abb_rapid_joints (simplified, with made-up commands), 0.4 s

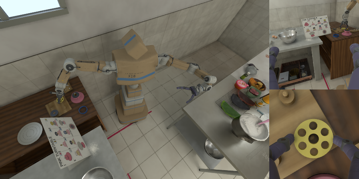R joints 17 112 -84 80 -25 7 -91, 46 -813 46, -7 -38 -92, -98 18 0, 67, tips 0 -43 146, 0 40 146. L joints 84 59 -57 63 -84 68 114, 435 291 368, 8 -99 -7, -100 -7 -5, 126, tips 0 75 146, 0 -74 147. Torso joints 498. Base. Camera 786 -300 1235, -48 20 -85, 27 96 7
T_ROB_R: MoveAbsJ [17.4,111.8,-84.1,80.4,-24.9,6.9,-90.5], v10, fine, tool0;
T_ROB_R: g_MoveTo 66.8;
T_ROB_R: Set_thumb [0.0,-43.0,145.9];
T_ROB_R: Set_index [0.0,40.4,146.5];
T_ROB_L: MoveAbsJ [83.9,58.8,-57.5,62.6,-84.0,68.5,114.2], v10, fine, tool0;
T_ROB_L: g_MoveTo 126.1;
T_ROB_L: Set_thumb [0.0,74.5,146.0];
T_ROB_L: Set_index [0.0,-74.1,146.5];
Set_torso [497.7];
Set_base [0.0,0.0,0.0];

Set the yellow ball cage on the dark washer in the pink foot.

T_ROB_R: MoveAbsJ [20.0,127.2,-78.9,99.0,-32.8,4.6,-86.3], v300, fine, tool0;
T_ROB_R: g_MoveTo 52.2;
T_ROB_R: Set_thumb [0.0,-34.6,145.6];
T_ROB_R: Set_index [0.0,28.6,145.4];
Set_base [0.1,0.2,0.0];
